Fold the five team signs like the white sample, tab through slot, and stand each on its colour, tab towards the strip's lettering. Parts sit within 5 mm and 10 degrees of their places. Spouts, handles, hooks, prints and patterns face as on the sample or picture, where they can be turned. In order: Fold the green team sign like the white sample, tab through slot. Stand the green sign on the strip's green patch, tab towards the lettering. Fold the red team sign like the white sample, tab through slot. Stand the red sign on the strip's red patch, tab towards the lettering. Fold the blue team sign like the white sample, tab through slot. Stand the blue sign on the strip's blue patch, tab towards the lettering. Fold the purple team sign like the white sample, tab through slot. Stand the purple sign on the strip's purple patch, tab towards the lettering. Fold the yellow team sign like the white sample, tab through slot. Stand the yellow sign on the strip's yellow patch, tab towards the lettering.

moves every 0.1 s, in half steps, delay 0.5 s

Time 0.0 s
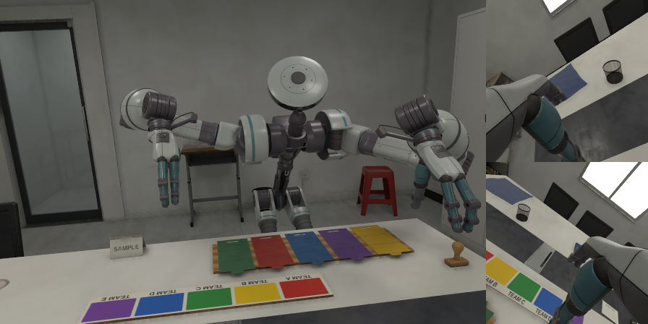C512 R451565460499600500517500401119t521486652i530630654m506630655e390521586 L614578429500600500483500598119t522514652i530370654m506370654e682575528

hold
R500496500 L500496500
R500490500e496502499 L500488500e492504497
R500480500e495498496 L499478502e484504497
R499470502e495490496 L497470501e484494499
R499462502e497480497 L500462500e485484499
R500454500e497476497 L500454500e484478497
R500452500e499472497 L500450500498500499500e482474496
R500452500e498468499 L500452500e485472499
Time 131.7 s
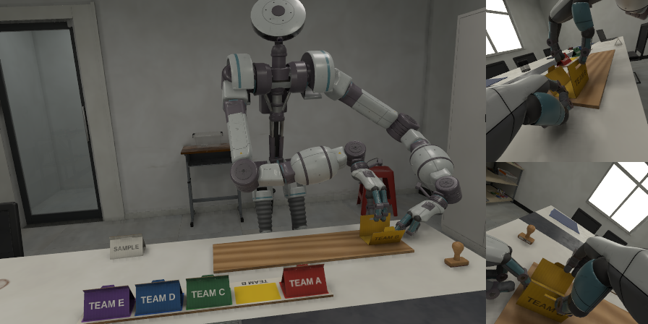C512 R614617521500598479503479402057t522520653i530597655m506597654e500586567 L648645533457590506566528570000t544404617i541364650m507450580e696557645

R503520478537500504500
R502516488537500504500t500501500e526488485
R502512494533498503500e522486486
R507506504522484503500
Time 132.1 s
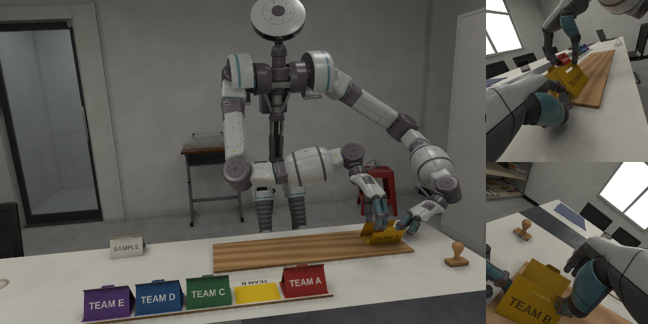C512 R609619511501600490509490401058t521518653i530597655m506597654e494583562 L648645533457590506566528570000t544404617i541364650m507450580e696557645

R512500515512470502500t500501501
R513498525504462501500 Li495512504
R511496529498462499500
R511496529495462496500
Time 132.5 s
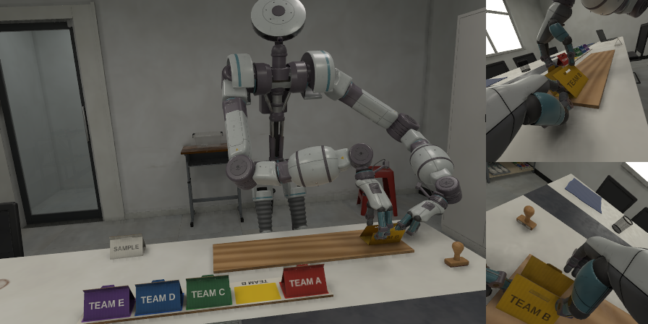C512 R609623508498598517509517402058t521518653i530597655m506597654e498581559 L648645533456590506566528570000t544404617i541364650m507450580e696557645

R512498527493460496500
R511500525491460495500
R511500523492462493500e470492490
R508502520494462492500i500501499e472500497
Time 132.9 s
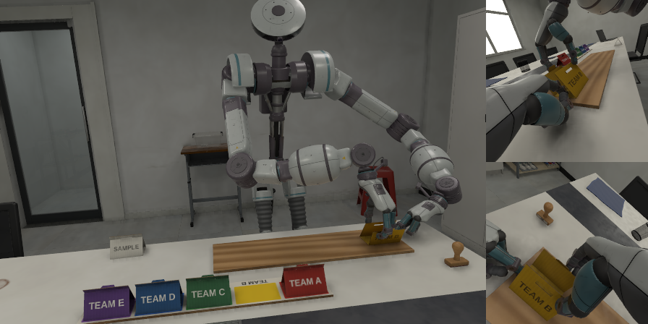C512 R611623512492597523530525408058t521519653i530597655m506597654e499578557 L648645533456590506566528569000t544404617i540364650m507450580e696557645

R509500518494462492500e475504504
R509504516494462492500e478502501
R509502509496464492500
R505506504497476495500
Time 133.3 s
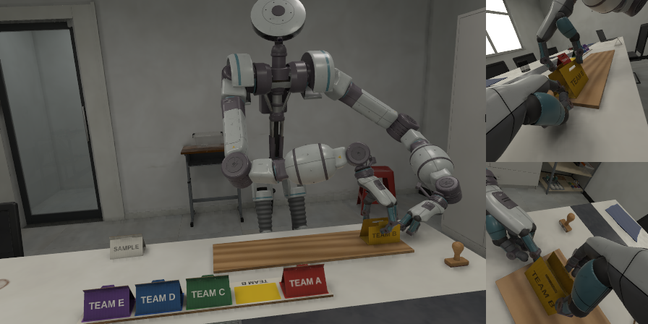C512 R613622518489598514556518419057t521519654i530597655m506597654e494578556 L648645533456590506566528569000t544404617i540364650m507450580e696557645

Ri500499500 Li495512503
Rt501500499
Li495511503
Ri500499501
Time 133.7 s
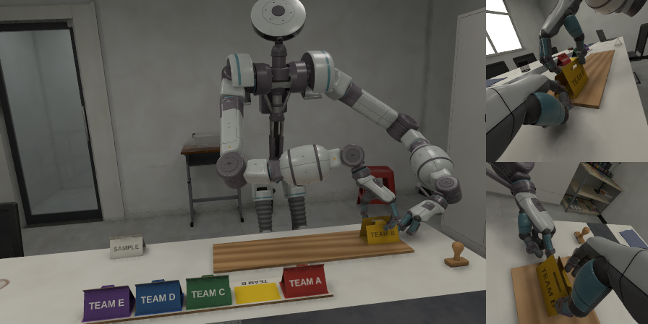C512 R615622521491599506577511437058t521519654i530598654m506597654e489577555 L648645533456590505566528569000t544404617i540364650m507450580e696557645

R501510498502500501500
R503518499
R503518497t500500501 Li495512504
R504514495
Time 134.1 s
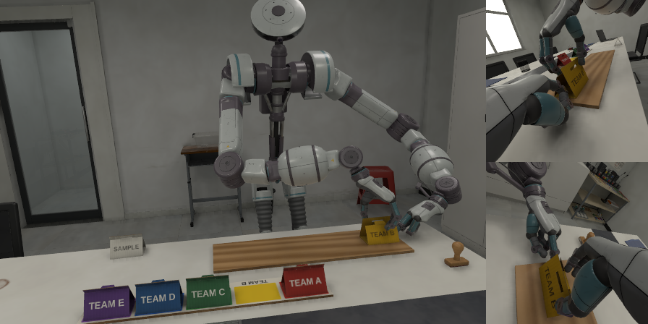C512 R616622522492600505581509442058t521519653i530597654m506597654e487577555 L648645533456590506566528569000t544404617i540364649m507450580e696557645

R503512492t499500501 L499514502
R502514494 L499512502i495512504
R500512494i501500499 L499510502
R502512494 L499510502i495511504
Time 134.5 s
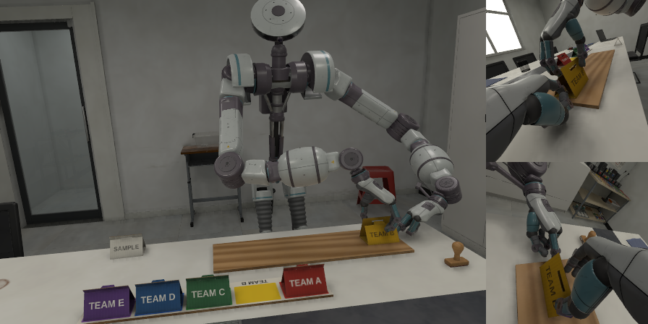C512 R616625522492600506581510443058t522519653i530597655m506597654e487577555 L648645533457590506566528569000t544404617i540364649m507450580e696557645

R502512494i500501499 L499508502
R501512496t500501499i500501500 L499508502i496510504
R501510496 L501508503i497509503
R501510496 L501508503
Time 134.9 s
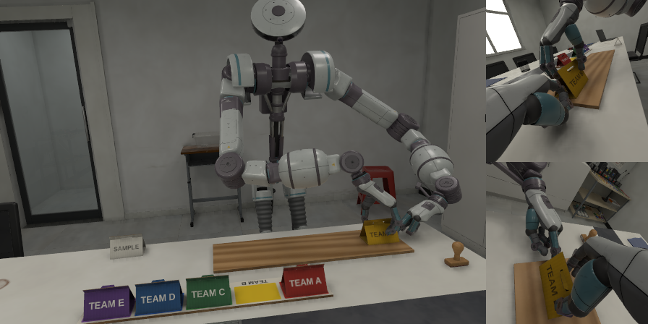C512 R616627521492600506581510442058t521518654i530597655m506597654e487577555 L648645533457590506566528569000t544404617i540365650m507450580e696557645

Rt499502500
Rt499503500 Li498507502
hold
Rt498504500i500499501 Li499506502
